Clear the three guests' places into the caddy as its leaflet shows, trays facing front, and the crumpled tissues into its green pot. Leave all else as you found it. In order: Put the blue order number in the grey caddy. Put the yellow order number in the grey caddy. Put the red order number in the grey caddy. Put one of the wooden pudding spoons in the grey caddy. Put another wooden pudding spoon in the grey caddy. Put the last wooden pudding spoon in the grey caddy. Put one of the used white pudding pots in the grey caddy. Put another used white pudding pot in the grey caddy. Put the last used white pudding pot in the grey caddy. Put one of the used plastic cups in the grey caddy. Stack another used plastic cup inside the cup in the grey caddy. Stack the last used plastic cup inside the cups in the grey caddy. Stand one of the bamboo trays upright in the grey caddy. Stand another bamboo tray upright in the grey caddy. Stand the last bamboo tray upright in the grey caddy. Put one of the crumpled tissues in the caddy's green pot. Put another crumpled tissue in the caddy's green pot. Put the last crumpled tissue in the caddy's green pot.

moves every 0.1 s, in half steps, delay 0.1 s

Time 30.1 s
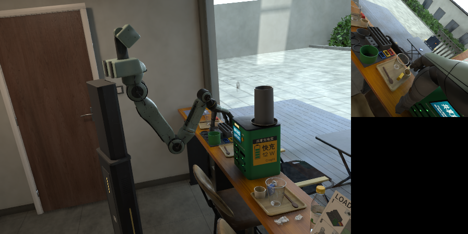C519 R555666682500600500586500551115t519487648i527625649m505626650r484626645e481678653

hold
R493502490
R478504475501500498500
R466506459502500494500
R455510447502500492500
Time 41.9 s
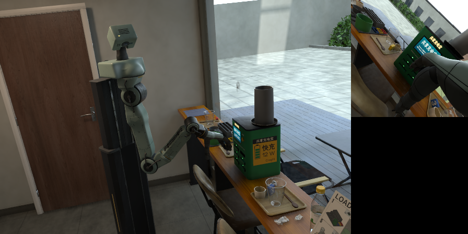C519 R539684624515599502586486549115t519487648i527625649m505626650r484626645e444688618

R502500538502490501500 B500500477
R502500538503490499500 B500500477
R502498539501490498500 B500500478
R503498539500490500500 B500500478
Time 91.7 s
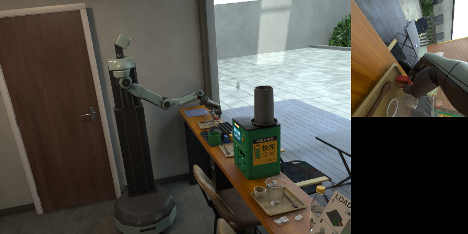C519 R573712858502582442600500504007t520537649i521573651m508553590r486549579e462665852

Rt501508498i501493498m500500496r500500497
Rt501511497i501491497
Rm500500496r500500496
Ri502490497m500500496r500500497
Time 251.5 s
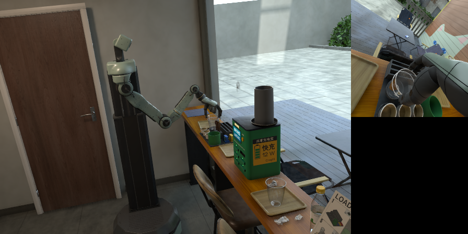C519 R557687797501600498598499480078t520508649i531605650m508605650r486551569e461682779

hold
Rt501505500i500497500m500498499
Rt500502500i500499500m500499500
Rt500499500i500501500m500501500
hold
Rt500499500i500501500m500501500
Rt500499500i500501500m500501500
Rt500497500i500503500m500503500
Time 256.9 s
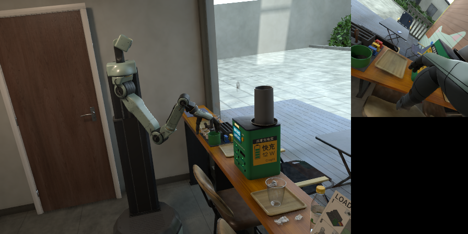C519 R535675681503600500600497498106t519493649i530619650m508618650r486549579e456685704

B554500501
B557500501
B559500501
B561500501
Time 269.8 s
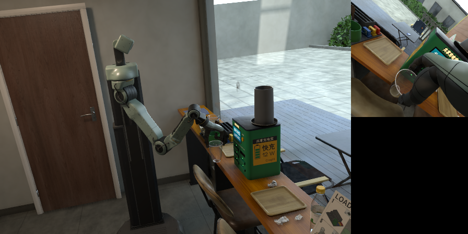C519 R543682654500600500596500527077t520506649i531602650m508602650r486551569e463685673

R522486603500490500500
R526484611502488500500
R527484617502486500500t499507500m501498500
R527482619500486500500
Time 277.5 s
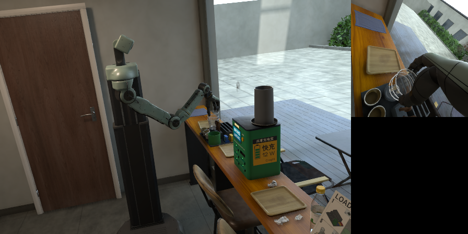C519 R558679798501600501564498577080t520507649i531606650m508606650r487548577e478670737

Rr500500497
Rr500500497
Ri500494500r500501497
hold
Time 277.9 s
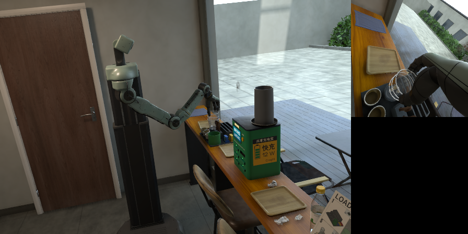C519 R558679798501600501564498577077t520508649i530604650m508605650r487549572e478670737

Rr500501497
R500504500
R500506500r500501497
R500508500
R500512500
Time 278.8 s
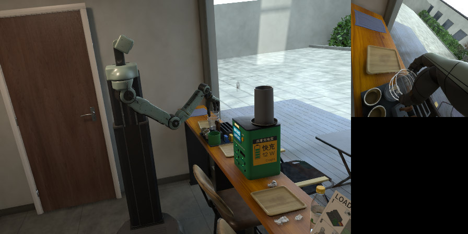C519 R558680798501600501564498577078t520508648i531605650m508605650r486552567e478670737

R500504500500478500500
R500504498500484500500
R500504498
R500504500500512500500
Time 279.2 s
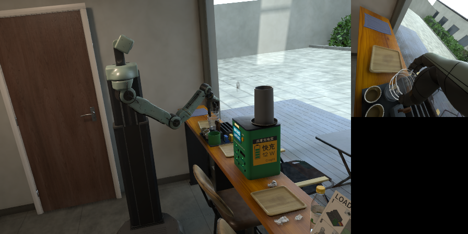C519 R558681798501600501555498583078t520508648i531605650m508605650r486552567e479669736

R500504500500528500500
R500502500500534500500
R498502500500532500500
R498502500500520500500
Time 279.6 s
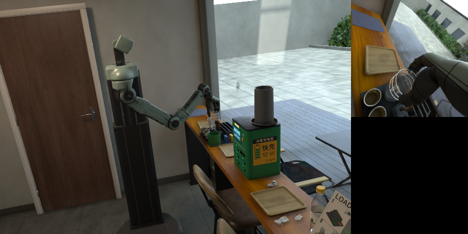C519 R558681798501600502573498569078t520508648i531605650m508605650r486552567e476672738

hold
hold
Rt500509500i499495500m500497499
Rt500503500i500498500m500499500
Rt500499500i500501500m500501500
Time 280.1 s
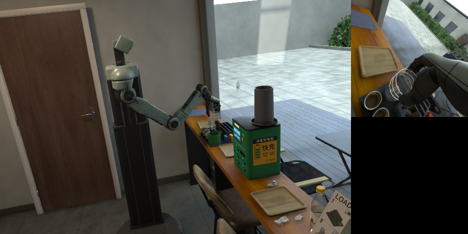C519 R558681798501600501575498567080t520506648i531606650m508606650r486552567e475672738

hold
Ri500501500m500501500
Rt500499500i500501500m500501500
Rt500498500i500503500m500503500
R500500500t500493500i500506500m500507500r500498503
Rt500491500i500508500m500509500r500497507
Rt500492500i500507500m500507500r500497508
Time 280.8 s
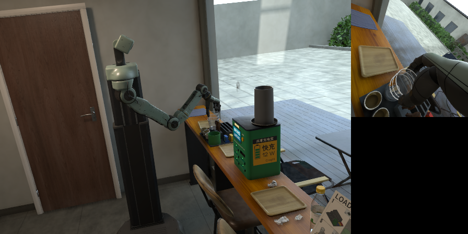C519 R558681798501600501574498567095t520499648i531613650m508613650r487550570e475672738

Rr500498508
hold
Rr500500503
Rr500500502
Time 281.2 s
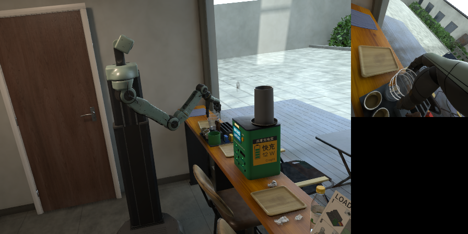C519 R558681798502600501574498567103t520495648i531617650m508617650r487548579e475672738

hold
Rr500500501
hold
R500496500
R500480500
R500460498t500503500i500497500m500498500
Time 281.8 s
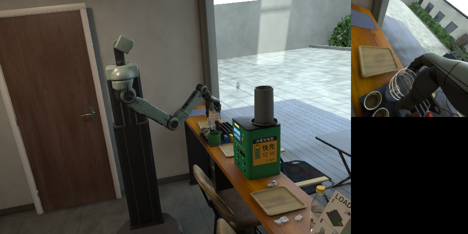C519 R558679798501600501574498567103t520495648i531617650m508617650r487548580e476671739

R501442494500502500500t500507500i500494500m500495500
R500436484t500510500i500491500m500491500
R502458458500506500500t500511500i500490500m500490500
R504488434500508498500t500511500i500489500m500489500
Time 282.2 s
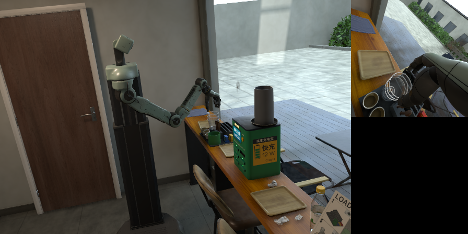C519 R558668791502600502577497564080t520507648i531606650m508606650r487548580e480667739

R506502434500508498500t500511500i500489500m500489500
R505502450500506500500t500511500i500489500m500489500
R500500476t500511500i500490500m500489500
Rt500509500i500490500m500489500
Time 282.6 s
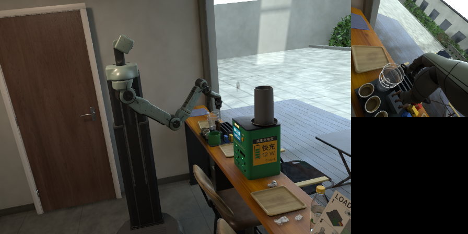C519 R559668782503600502579496561056t520519648i531593650m508594650r487548580e479670733

Rt500509500i500489500m500489500
Rt500509500i500489500m500490500
Rt500509500i500489500m500490500
Rt500509500i500495500m500495500 B497500500
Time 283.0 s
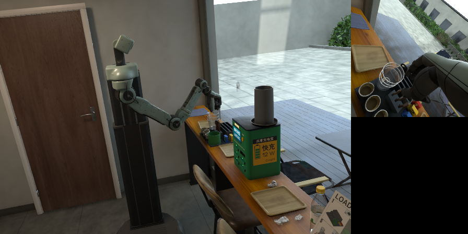C519 R559668782503600502579497561031t520530649i531580650m508580650r487548580e479670733

R500500500t500503500i500497500m500496500 B487500500
Rt500503500 B474500501
Rt500501500i499498500 B463500501
Rt500505499i499496499m500497499r500500498 B455500502
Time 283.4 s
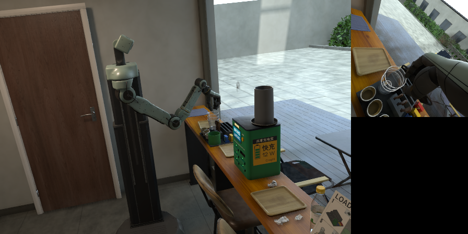C519 R557668792503600502579497562023t520534649i531576650m508577650r487548580e478670743

Rt500502500i500499500m500499500r500501500 B450500502
Ri500501500r500500501 B448500502
Rm500501500r500500501 B451500502
Rm500501500 B458500502
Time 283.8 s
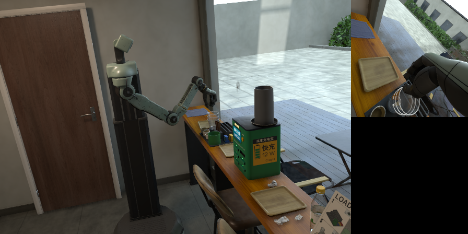C519 R553668816503600502578497562020t520536649i530576650m508576650r487548580e474670766

B467500502
B479500501
hold
hold
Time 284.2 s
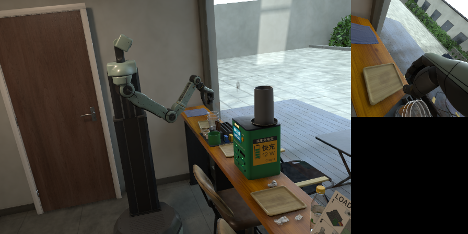C519 R551668827503600501578497562021t520536649i530576650m508576650r487548580e472670776

hold
hold
hold
hold
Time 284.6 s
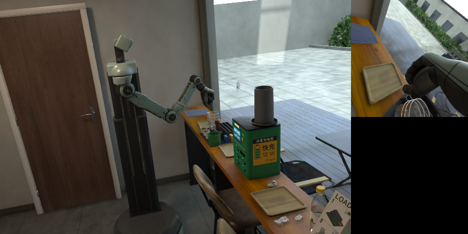C519 R551668826503600502578497562021t520536649i530576650m508576650r487548580e472670776

hold
hold
hold
hold
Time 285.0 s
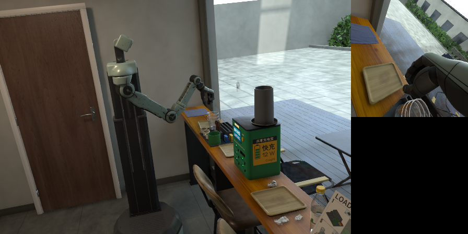C519 R551668825503600502578497562021t520536649i530576650m508576650r487548580e472670776

R492502481500502500500
R483504456500506498500
R476506437502508498500
R472506425502510498500
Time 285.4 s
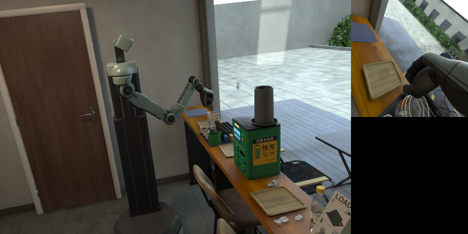C519 R547669815504600503581495558021t520536649i530576650m508576650r487548580e469675771

R467510412500512498500
R468514400500514498500
R474518389500514498500
R481522379500516498500
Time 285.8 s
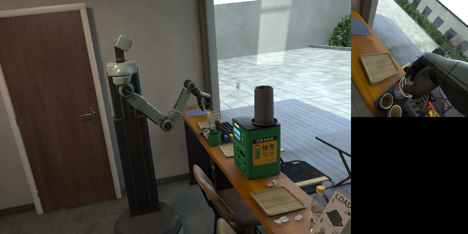C519 R541672792508600503587492549021t520536649i530576650m508576650r487548580e462684760

R493530377500516498500
R507534378500516498500
R517538381500516498500
R520540383500516498500
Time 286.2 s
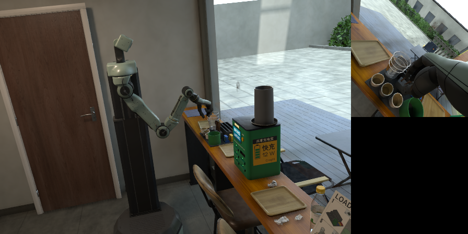C519 R543680765510599503592489538021t520536649i530576650m508576650r487548580e455690747

R522542384500516496500
R524542384500516496500
R526542384500516496500
R526544386500514496500
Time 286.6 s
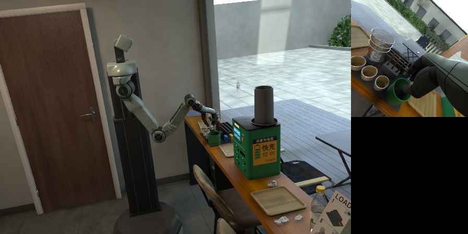C519 R548688743512599504595487528021t520536649i530576650m508576650r487548580e450693736

R528544388500514496500
R530544391500514496500
R529542396498514496500
R526542406498514496500
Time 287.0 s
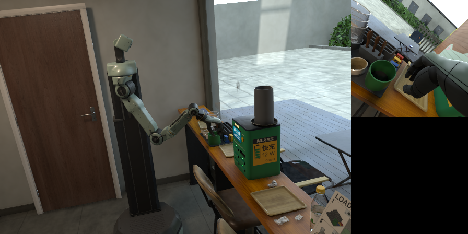C519 R555699715515599503597485517021t520536649i530576650m508576650r487548580e449693728

R522544424498510496500
R516546443500508496500
R510546467
R505542486
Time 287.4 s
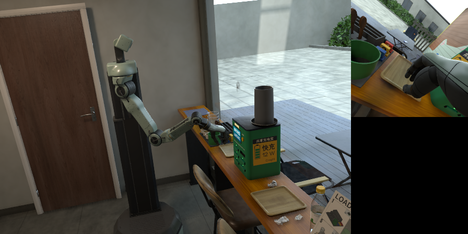C519 R558710704517599503598483512021t520536649i530576650m508576650r487548580e447693724

R502524498498502500500
R500506500
hold
hold
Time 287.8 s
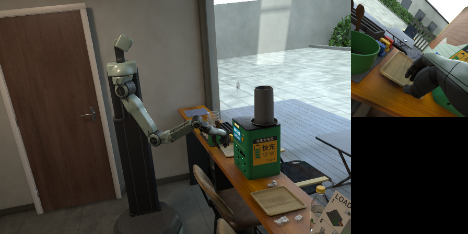C519 R558712704517599502598483511021t520536649i530576650m508576650r487548580e446693725

R500512502
R500524502
R500526502500500498500
R500522502
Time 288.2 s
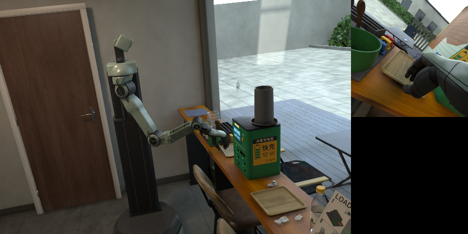C519 R558715704517598502598482511021t520536649i530576650m508576650r487548580e445694726

R498520500
R498516500
R492508499
R484502498
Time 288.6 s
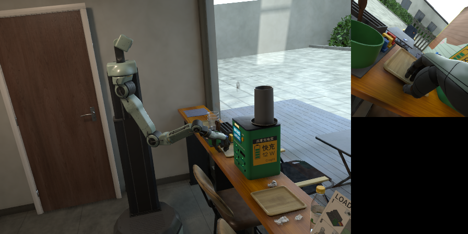C519 R558719704518598502598482511021t520536649i530576650m508576650r487548580e443695726

R478500496
R472500495
R467500492500498500500
R463500492
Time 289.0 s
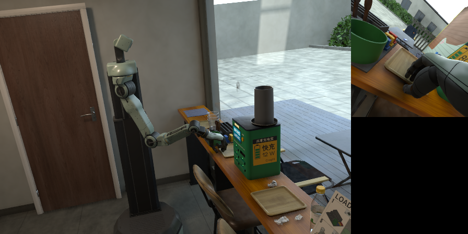C519 R552719703518598502598482512021t520536649i530577650m508577650r487548580e439697727

R456502493500498502500
R452500493m500499500
R451500491500498500500i501499500
R449500491
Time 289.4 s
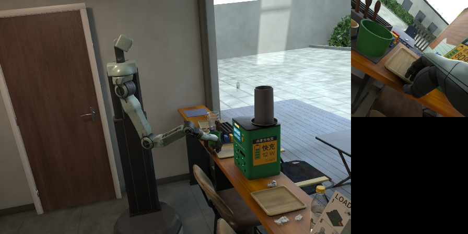C519 R542719702518598502597482513021t520536649i531577650m508577650r487548580e431700728

R453500491500498502500
R458502494500498502500i500499500
R466502494
R470502495i499499500
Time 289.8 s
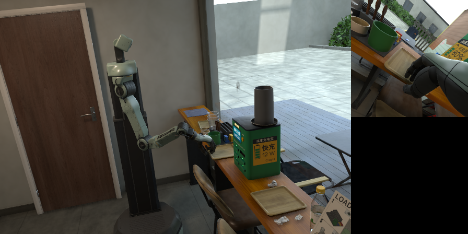C519 R532719700518598502597482514021t520536649i531576650m508576650r487548580e425702730

R477500494500498502500
R482500496
R490500499
hold
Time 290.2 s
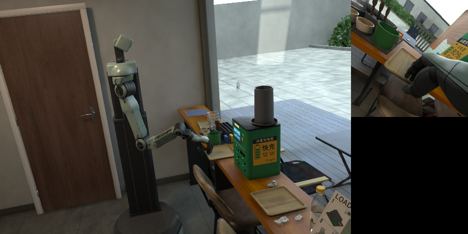C519 R528719699518598502597482515021t520536649i531576650m508576650r487548580e423702730

hold
R500484500504504500500
R500468500508508501500t500498500i500501500m501501499
R500468498514512503500t500495500i500505500m500505500
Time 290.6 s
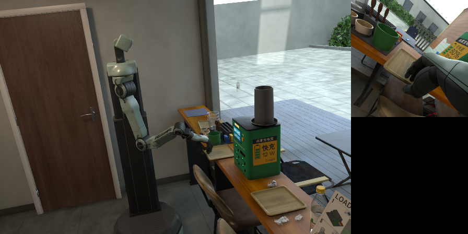C519 R528715699517598506598482510022t520535649i531576650m509577649r487548580e424702730

R500478498519518506500t500495500i500506500m500506500
R500484498523522506500t500496500
R496486498525526509500
R494488497527528509500
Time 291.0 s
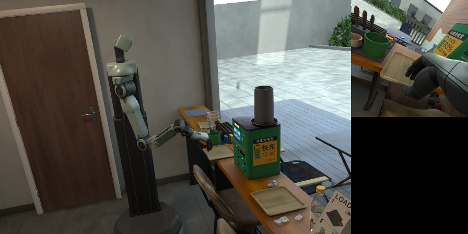C519 R528711699514597519599487492032t520531649i531582650m508582650r487548580e426701727

R494490497529530509500
R494490497529532509500
R494490495529532509500
R494492495529530507500
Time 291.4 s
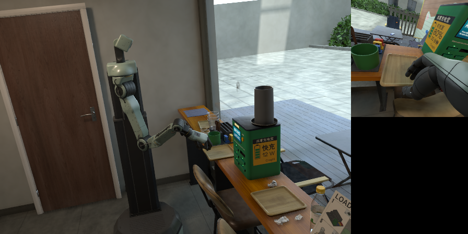C519 R526709700515592538594499467032t520531649i531582650m508582650r487548580e427701726

R494492497527530507500
R492492499527532509500
R492494499529532509500
R492494499527532509500
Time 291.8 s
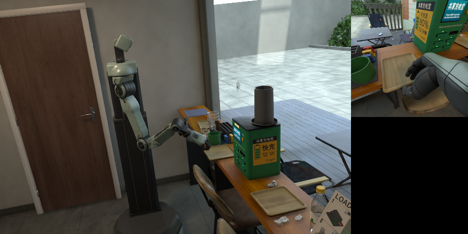C519 R525707700521581555581516444032t520531649i531582650m508582650r487548580e426701726

R490494497527532509500
R490496497527532509500
R488498499527532509500
R488498499527532509500
